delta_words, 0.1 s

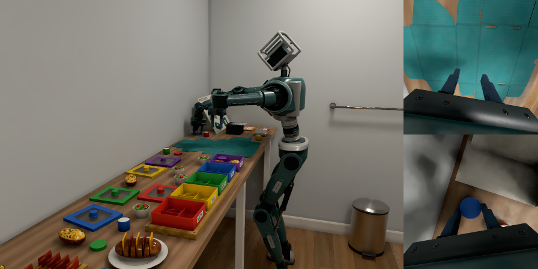R -35 537 2393, -7 94 33, 98 0 20, 47. L 94 424 2072, 0 100 1, 86 1 -51, 49. Base. Camera 553, 0 23 97, 100 1 0

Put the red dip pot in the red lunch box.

R right 2 up 22 near 7 tipaway 0 close 9 L right 0
